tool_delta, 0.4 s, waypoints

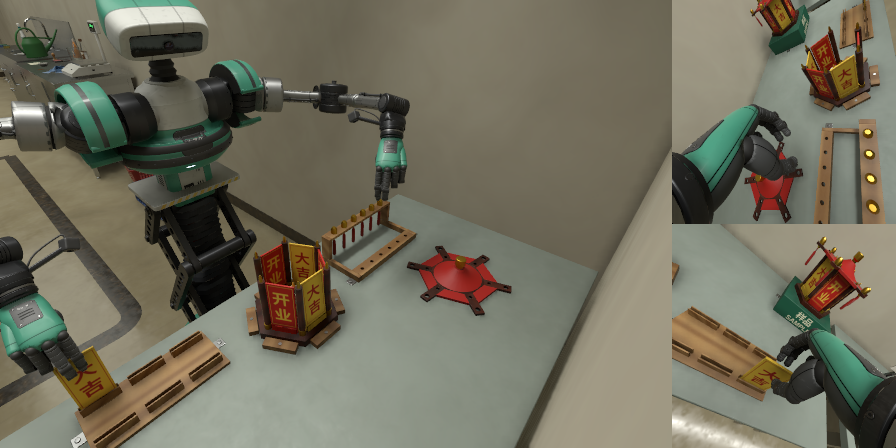R -471 546 391, 7 100 -4, 72 -8 -68, 28, tips 15 25 124, 24 68 125, 6 68 125, -10 41 66, -22 39 60. L 117 447 831, 0 100 0, 13 0 99, 34, tips 15 -22 124, 24 -71 125, 6 -71 126, -10 -40 66, -21 -39 59. Base. Camera 689, 0 55 83, 100 1 0

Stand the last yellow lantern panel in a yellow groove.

R500499505500500500497t500502500i500498500m500497500l500500500 L500500500t500501500i501500501m500500500r500500499l500500499 B500500500
